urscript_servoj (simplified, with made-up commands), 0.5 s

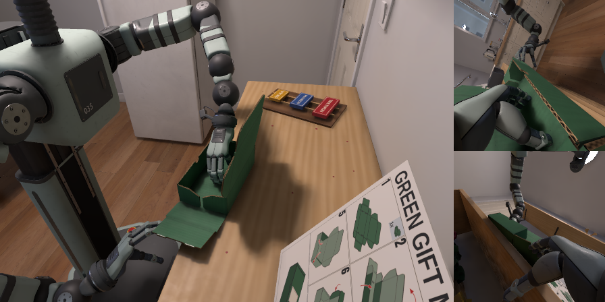R joints -1 68 109 103 -64 -42 -138, 358 -228 842, 81 51 -28, 7 40 92, 81, tips 13 -8 104, 17 85 105, 3 86 105, -11 87 102. L joints 105 26 64 103 28 -12 -111, 456 -20 895, 21 -6 -98, 18 98 -2, 68, tips 12 2 104, 17 -79 105, 3 -78 105, -11 -79 102. Torso joints 705. Base. Camera 611 -583 1399, -19 78 -60, 98 22 -4
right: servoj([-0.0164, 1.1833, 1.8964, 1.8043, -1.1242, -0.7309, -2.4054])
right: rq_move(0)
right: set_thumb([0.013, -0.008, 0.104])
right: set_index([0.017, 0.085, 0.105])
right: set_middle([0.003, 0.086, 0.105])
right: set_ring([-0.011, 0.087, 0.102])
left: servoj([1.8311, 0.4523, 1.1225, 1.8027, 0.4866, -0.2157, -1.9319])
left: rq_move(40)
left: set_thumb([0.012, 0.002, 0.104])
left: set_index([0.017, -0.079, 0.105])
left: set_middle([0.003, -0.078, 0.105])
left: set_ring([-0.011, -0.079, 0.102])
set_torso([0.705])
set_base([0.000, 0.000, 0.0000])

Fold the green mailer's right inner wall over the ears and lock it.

right: servoj([0.1477, 1.5869, 1.8753, 2.2457, -0.7779, -0.4037, -2.7025])
right: rq_move(72)
right: set_thumb([0.013, 0.005, 0.105])
right: set_index([0.017, 0.072, 0.105])
right: set_middle([0.003, 0.072, 0.105])
right: set_ring([-0.011, 0.074, 0.102])
left: servoj([1.8064, 0.4528, 1.1102, 1.7874, 0.4748, -0.2174, -1.9518])
left: rq_move(88)
left: set_thumb([0.015, -0.004, 0.105])
left: set_index([0.019, -0.078, 0.105])
left: set_middle([0.003, -0.079, 0.105])
set_base([0.000, 0.000, -0.0001])
